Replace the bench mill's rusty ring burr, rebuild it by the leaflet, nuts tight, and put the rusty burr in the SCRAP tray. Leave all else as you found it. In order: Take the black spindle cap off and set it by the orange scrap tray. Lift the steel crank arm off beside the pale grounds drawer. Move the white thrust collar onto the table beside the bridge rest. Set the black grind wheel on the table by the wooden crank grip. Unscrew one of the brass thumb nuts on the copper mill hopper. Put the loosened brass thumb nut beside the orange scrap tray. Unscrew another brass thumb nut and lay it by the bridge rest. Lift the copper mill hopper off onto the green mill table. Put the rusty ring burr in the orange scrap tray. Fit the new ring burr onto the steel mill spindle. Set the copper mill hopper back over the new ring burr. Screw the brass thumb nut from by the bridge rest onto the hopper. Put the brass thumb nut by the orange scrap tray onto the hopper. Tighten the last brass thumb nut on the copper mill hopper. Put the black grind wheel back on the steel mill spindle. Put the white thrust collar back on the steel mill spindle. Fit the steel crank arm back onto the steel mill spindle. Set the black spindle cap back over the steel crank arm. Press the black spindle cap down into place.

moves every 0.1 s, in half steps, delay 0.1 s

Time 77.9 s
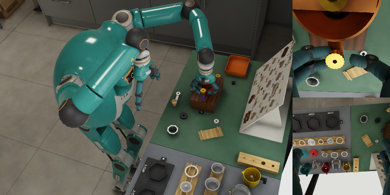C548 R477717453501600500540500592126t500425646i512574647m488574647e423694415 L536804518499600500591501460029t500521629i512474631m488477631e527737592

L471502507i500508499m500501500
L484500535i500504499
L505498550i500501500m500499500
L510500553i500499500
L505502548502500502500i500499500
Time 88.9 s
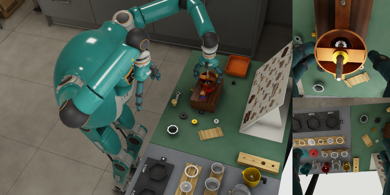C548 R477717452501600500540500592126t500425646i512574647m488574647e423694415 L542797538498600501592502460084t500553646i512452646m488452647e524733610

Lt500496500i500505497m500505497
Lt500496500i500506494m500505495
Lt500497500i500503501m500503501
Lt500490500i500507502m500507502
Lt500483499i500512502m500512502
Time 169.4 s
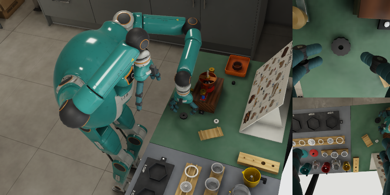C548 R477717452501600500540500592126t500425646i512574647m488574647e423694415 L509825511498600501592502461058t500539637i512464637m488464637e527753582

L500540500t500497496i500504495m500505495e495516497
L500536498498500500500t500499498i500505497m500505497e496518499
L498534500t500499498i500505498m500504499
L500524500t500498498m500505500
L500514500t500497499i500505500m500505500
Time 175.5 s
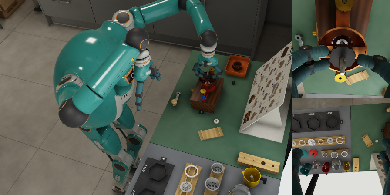C548 R477717452501600500540500592126t500425646i512574647m488574647e423694415 L541795538499600499592500460046t500534630i512471631m488472631e523735611

Lt500499499m500498499
Lt500499500
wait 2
L500482498t500499501m500501500
L501462494t500497500i500502499m500503499
L504454477t500499501i500501500m500501500
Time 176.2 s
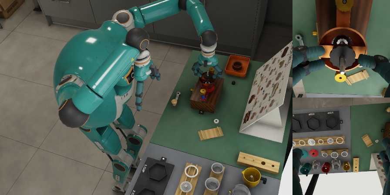C548 R477717452501600500540500592126t500425646i512574647m488574647e423694415 L541794538499600499592501460048t500533630i512468631m488468631e523734611

L508460456500500502500t500497499i500502499m500503500
L512482431t500501500i500501500m500501500
L515508414502500502500t500496498i500504499m500504499
L516532412t500499500i500501500m500500501
L515546416500500502500m500499500
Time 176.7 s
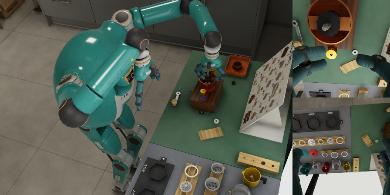C548 R477717452501600500540500592126t500425646i512574647m488574647e423694415 L543787523498600500592502460043t500531629i512471630m488471630e526733596

L515562424t500501500
L512574435500500500500t500501500m500499500
L510582445502500500500
L508586456
L506586468500500500500
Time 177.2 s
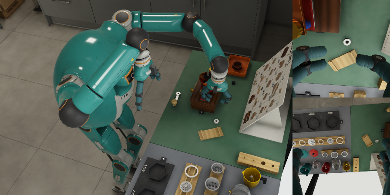C548 R477717452501600500540500592126t500425646i512574647m488574647e423694415 L547805504496600502592504460042t500530629i512471630m488471630e526743574

L505578481
L502560489500500500500
L501542496
L500522498
hold
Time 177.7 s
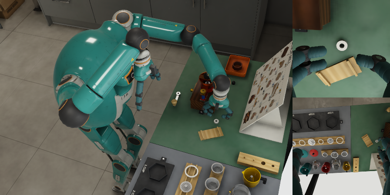C548 R477717452501600500540500592126t500425646i512574647m488574647e423694415 L548824499496600503592505460043t500530629i512471630m488470630e524753566

hold
hold
L502516502t500494500i500505500m500505500
L502532502
L500538502i500505500m500505500
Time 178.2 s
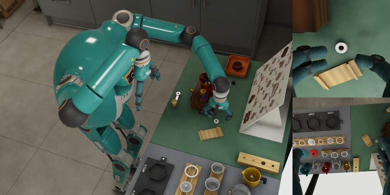C548 R477717452501600500540500592126t500425646i512574647m488574647e423694415 L548827499496600502592505460038t500528629i512473630m488473630e524754566

L500534500i500505500m500505500
L500532500t500498500i500505500m500505500
L500526500t500498500i500505500m500505500
L500514500t500497500i500505500m500505500
Lt500497500i500505500m500505500
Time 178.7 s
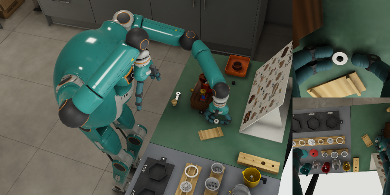C548 R477717452501600500540500592126t500425646i512574647m488574647e423694415 L548835499496600502592505460026t500523629i512481630m488480630e522759565

L498504500500500502500t500497500i500505500m500505500
Lt500497500i500505500m500505500
Lt500497501i500505500m500505500
Lt500496501i500505500m500505500
Lt500501501i500502500m500499500
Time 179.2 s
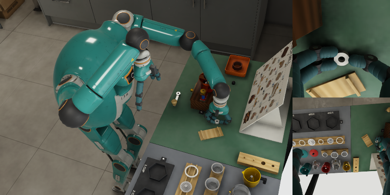C548 R477717452501600500540500592126t500425646i512574647m488574647e423694415 L548835499495600502592505460015t500519629i512488631m488487631e522759564

Lt500499500m500501499
Lt500498499i500502498m500502498
hold
Lt500497500i500503499m500504499
Lt500497500
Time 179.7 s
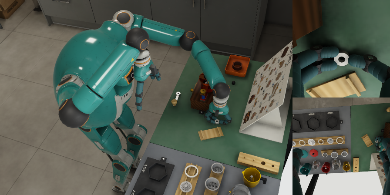C548 R477717452501600500540500592126t500425646i512574647m488574647e423694415 L548835499495600502592505460014t500519628i512488630m488487630e522759564

L498500500
L498494500
L498482502
L500462502
L501444506
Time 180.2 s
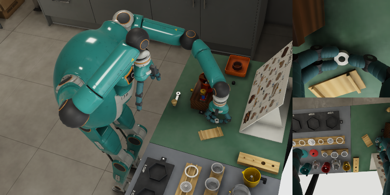C548 R477717452501600500540500592126t500425646i512574647m488574647e423694415 L548832499495600502592505460014t500519629i512488631m488487631e523758565

L496426513
L496414521
L495408529
L493408538
L492410544e510444553
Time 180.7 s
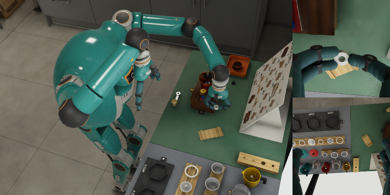C548 R477717452501600500540500592126t500425646i512574647m488574647e423694415 L547810504495600502592505460014t500519629i512488631m488487631e526747573

L491414550
L490418557
L491418561
L488426567
L487434572
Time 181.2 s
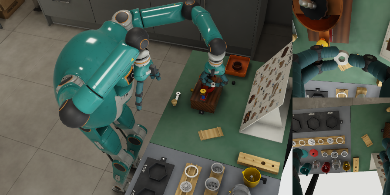C548 R477717452501600500540500592126t500425646i512574647m488574647e423694415 L545787520495600502592505460014t500519629i512488631m488487631e527733589

L488448569
L490464565
L490490547
L495510527
L498512513500500500500
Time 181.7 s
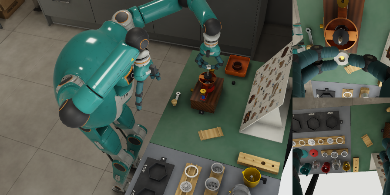C548 R477717452501600500540500592126t500425646i512574647m488574647e423694415 L542778536495600502592505461014t500519629i512488631m488487631e524727606

hold
hold
hold
L500514502
L499528506
L499532508500500502500
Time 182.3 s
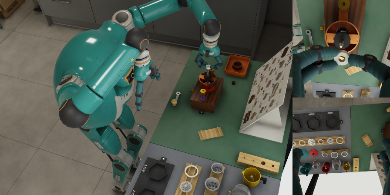C548 R477717452501600500540500592126t500425646i512574647m488574647e423694415 L542780537495600502592505461014t500519629i512488631m488487631e524728608

L499524506
L500520502
L500520500
L500522498
L500526500
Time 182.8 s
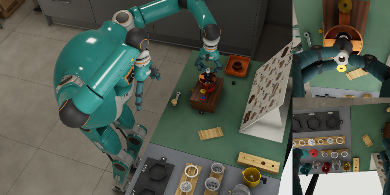C548 R477717452501600500540500592126t500425646i512574647m488574647e423694415 L541786538494600502592506461014t500519629i512488631m488487631e524731609

L500528500
L500526500
L500516500
hold
hold
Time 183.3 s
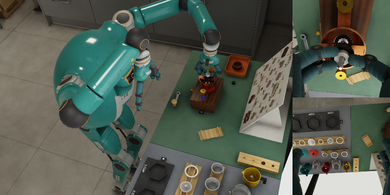C548 R477717452501600500540500592126t500425646i512574647m488574647e423694415 L541793538494600502592506461014t500519629i512488631m488487631e524734609

hold
Lt500498499i500501499m500501499
Lt500499500i500501500m500501500
Lt500502500i500498500m500498500
Lt500503500i500497500m500497500
Lt500504500i500496500m500496500
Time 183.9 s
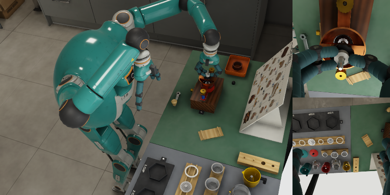C548 R477717452501600500540500592126t500425646i512574647m488574647e423694415 L541793538495600502592506460016t500520629i512487631m488486631e524734609

Lt500506500i500491500m500492500
Lt500502500
hold
Lm500498499
hold
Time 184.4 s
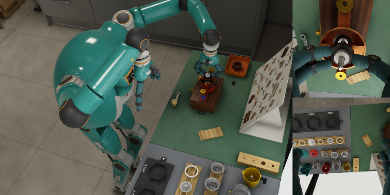C548 R477717452501600500540500592126t500425646i512574647m488574647e423694415 L541793538495600502592506461029t500524629i512478631m488478631e524734609

Li500500499
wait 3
L500478500t500507500i500493500m500493500
L498456500
L488444502500502500500t500505500
L470446505
L445470508500504498500
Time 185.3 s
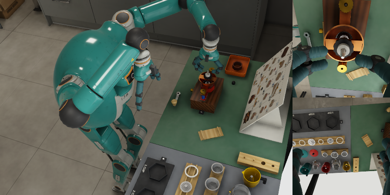C548 R477717452501600500540500592126t500425646i512574647m488574647e423694415 L540785538495600502591506460041t500530629i512472630m488472630e524731609

L423502514500504498500e487488531
L413536516500504500500e489500528
L415556516500504500500
L423574514500506500500
L433582512500506500500
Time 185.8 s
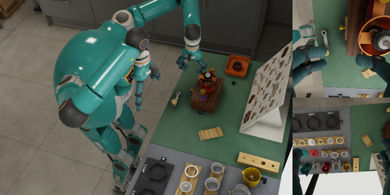C548 R477717452501600500540500592126t500425646i512574647m488574647e423694415 L520788542496600502590504457042t500530629i512471630m488471630e521729616

L445588508500504500500
L455594508500504500500
L465596507498504500500
L476590504498504498500
L488570502500504498500e503536493
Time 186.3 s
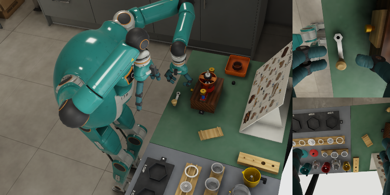C548 R477717452501600500540500592126t500425646i512574647m488574647e423694415 L506813545497600501588503453042t500530629i512471630m488471630e522742616

L496548501
L500522498
L500506500
hold
hold
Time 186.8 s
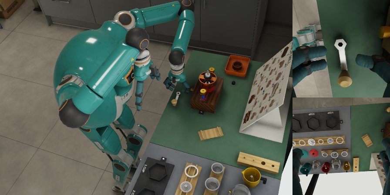C548 R477717452501600500540500592126t500425646i512574647m488574647e423694415 L504824545498600501587503451042t500530629i512471630m488471630e522748615

L500516500t500494500i500504500m500504500
L500534500t500493500i500505500m500505500
L500538502i500505500m500505500
L500536500i500505500m500505500
L500532500i500505500m500505500
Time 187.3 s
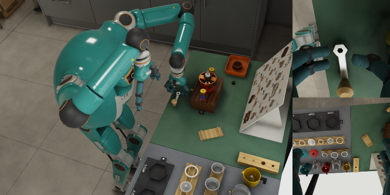C548 R477717452501600500540500592126t500425646i512574647m488574647e423694415 L504831545498600501587503451031t500524629i512476630m488476630e522752615

L500526500t500499500i500505500m500505500
L500514500t500498500i500505500m500505500
L500504500t500497500i500505500m500505500
Lt500497500i500505500m500505500
Lt500496500i500505500m500505500
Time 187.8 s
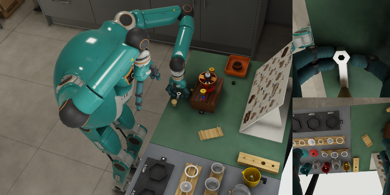C548 R477717452501600500540500592126t500425646i512574647m488574647e423694415 L504835545498600501587502451021t500521629i512483630m488483630e521755614

Li500505500m500505500
Lt500501500i500499500m500505500
Lm500505500
Li500499499m500505500
Lm500505500
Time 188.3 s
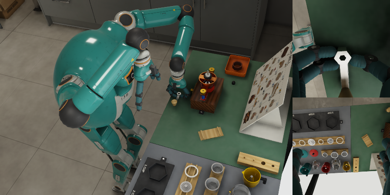C548 R477717452501600500540500592126t500425646i512574647m488574647e423694415 L504835545498600501587503451015t500520629i512485631m488490631e521755614

Lt500496499i500503499m500501499
Lt500492498i500505498m500502498
Lt500490496i500507497m500504497
Lm500505497
Lt500491496i500509497m500506497
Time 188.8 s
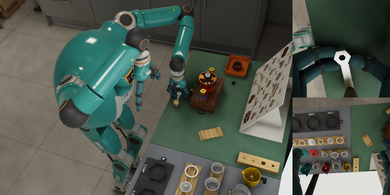C548 R477717452501600500540500592126t500425646i512574647m488574647e423694415 L504835545498600501587502451012t500518629i512485630m488492630e521755614

hold
hold
Li500509496
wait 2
L500490500
L502476500
L506452499
